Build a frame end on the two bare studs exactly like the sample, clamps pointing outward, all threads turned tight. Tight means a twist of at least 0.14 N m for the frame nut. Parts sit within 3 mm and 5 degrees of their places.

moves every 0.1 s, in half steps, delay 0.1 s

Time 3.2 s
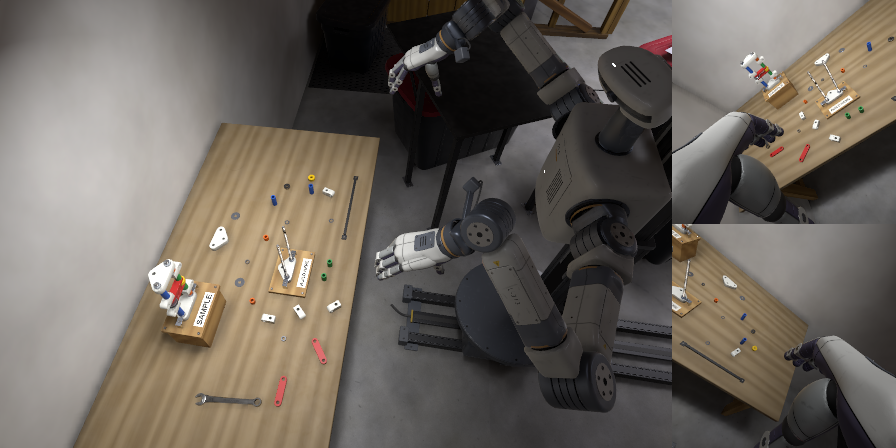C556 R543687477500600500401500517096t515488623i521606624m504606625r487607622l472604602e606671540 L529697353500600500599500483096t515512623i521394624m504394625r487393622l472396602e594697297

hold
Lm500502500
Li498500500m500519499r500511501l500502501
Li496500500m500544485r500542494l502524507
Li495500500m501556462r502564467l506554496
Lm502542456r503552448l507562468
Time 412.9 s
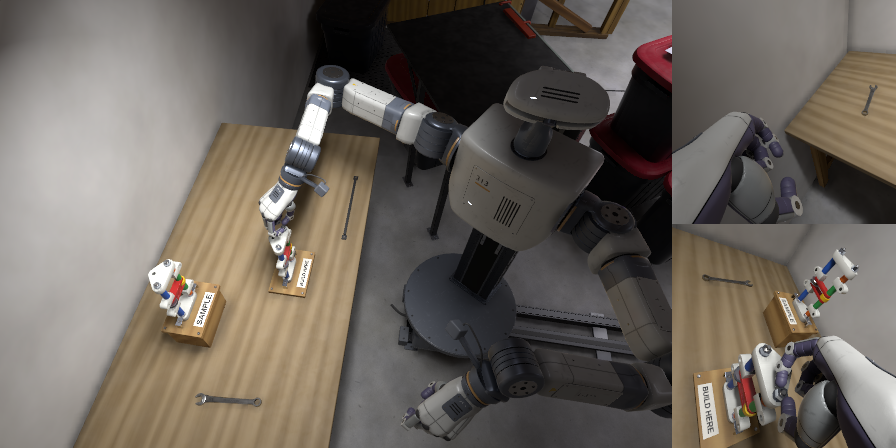C556 R453741407501600495421498439000t510535607i525555609m507544575r490540567l478540560e487706506 L528721293472593523571504571014t517474607i517432608m506457574r490460566l478461560e639703296

Ri496497498
Rt506504497i497497497
Rt505504498i497497498
hold
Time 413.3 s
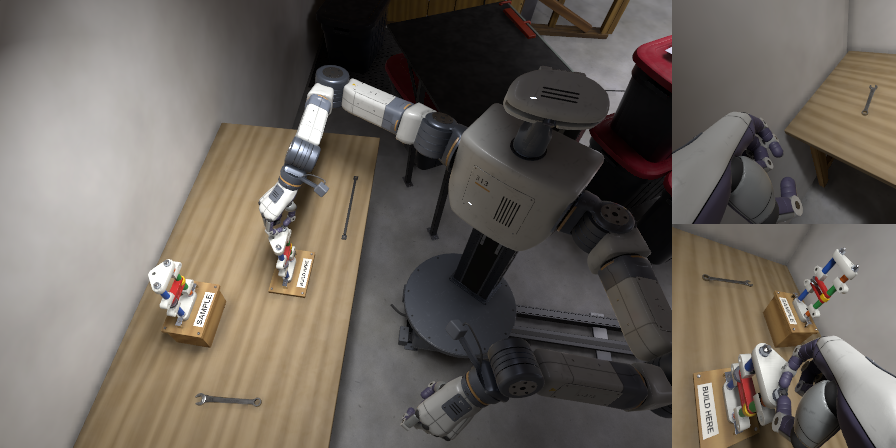C556 R453741407502600495421498439001t516534607i520557609m507544575r490540567l478540560e487706506 L528721293472593523571504571014t517474607i517432608m506457574r490460566l478461560e639703296

Rt502499500i499501500
Rt502498499i499504499
Rt501497499i500505499
Rt497498500i503503500
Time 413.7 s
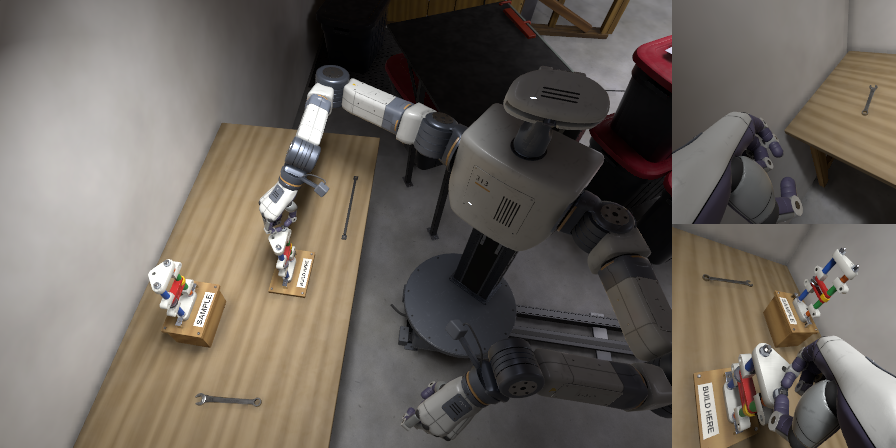C556 R453741407502600495421498439004t519533606i518559609m507544575r490540567l478540560e487706506 L528721292472593523571504571014t517474607i517432608m506457574r490460566l478461560e639703296

Rt492500500i507500500
Rt490502500i510497500
Rt491503500i507496500
Rt496503500i503495499
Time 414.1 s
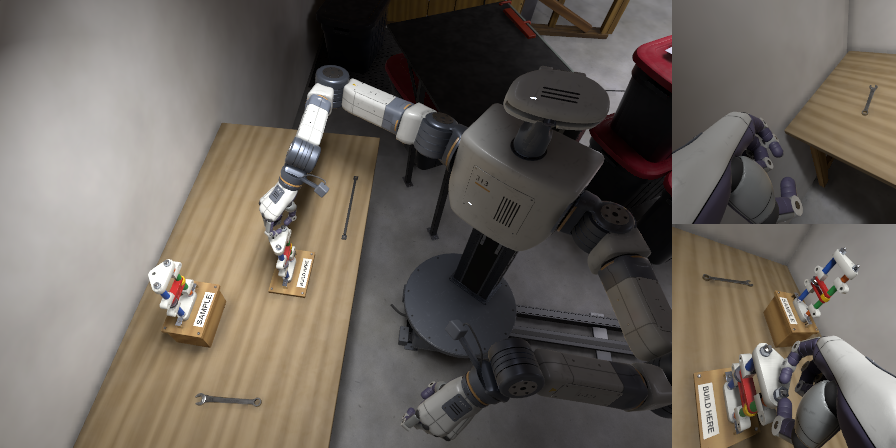C556 R453741407502600495421498439005t512532606i525561609m507544575r490540567l478540560e487706506 L528721292472593523571504571014t517474607i517432608m506457574r490460566l478461560e639703296

Rt501505500i498494499
Rt504506499i496493498
Rt505504499
hold
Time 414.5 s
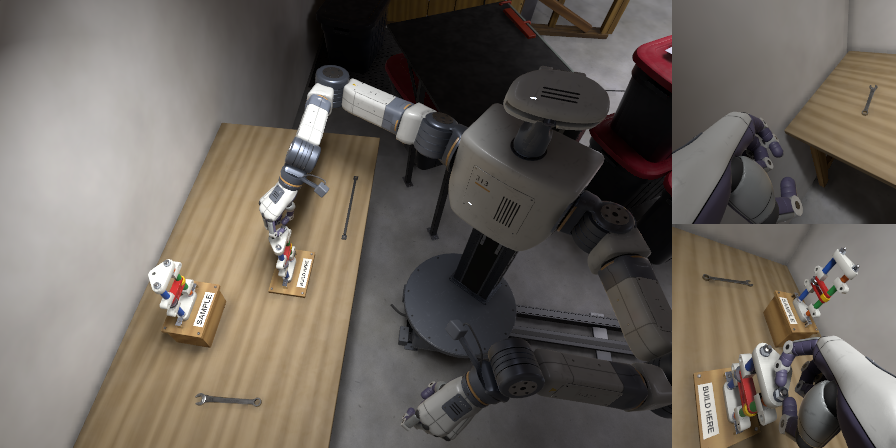C556 R453741407501600495421498439000t508536607i526554608m507544575r490540567l478540560e487706506 L528721293472593523571504571014t517474607i517432608m506457574r490460566l478461560e639703296

Rt505503499i497497499
Rt505503498i496498498
Rt506503498i496498498
Rt507503498i496497498
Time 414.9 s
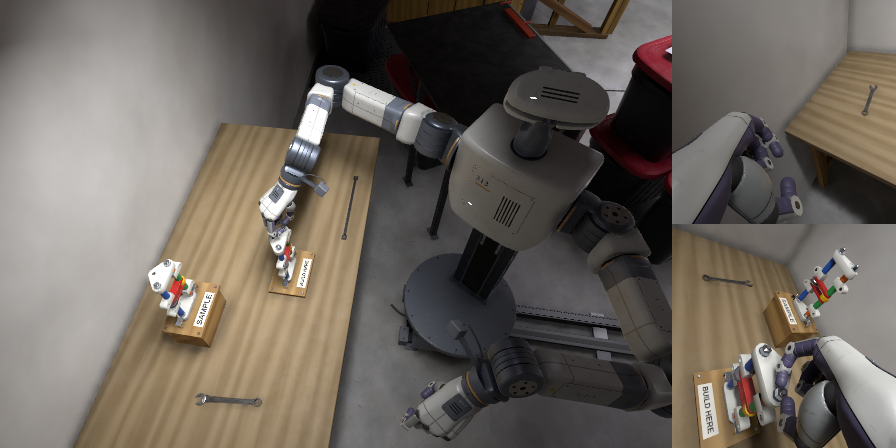C556 R453741407501600495421498439000t511535607i524556609m507544575r490540567l478540560e487706506 L528721293472593523571504571014t517474607i517432608m506457574r490460566l478461560e639703296

Rt506503498i496497498
Rt506504498
hold
Rt502499500i499500500
